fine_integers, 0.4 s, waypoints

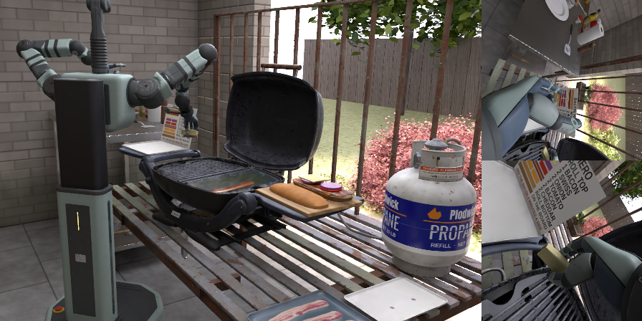R 437 -250 364, 0 0 -100, 99 -14 0, 30, tips 13 18 104, 18 58 105, 3 62 105, -10 56 102. L 466 117 659, 68 -73 1, -48 -43 77, 39, tips 12 -4 104, 13 -74 105, 6 -37 62, -8 -34 55. Base. Camera -1655 -1000 772, 95 22 -24, 23 -97 2
43689,-25019,36416,23684,20588,19,2963,1288,1787,10407,1779,5824,10488,347,6197,10484,-1044,5574,10203,46560,11723,65865,16734,426,11216,3920,1238,-374,10445,1272,-7443,10506,551,-3667,6235,-799,-3376,5494,0,0,0

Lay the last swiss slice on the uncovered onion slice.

43694,-25068,36401,23702,20571,-30,2903,1309,1914,10404,1779,5829,10489,349,6282,10492,-1043,5656,10193,46579,11662,65851,16747,432,11218,3924,1217,-294,10395,1263,-7492,10468,553,-3675,6175,-797,-3376,5504,-3029,-8750,-986
